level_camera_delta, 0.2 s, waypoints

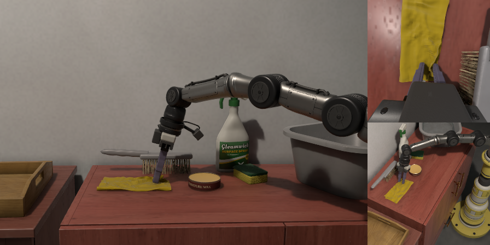R -74 374 1144, -26 96 0, -2 0 100, 20. Camera 1213, 0 18 98, 100 -1 0

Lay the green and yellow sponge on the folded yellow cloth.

R502485500
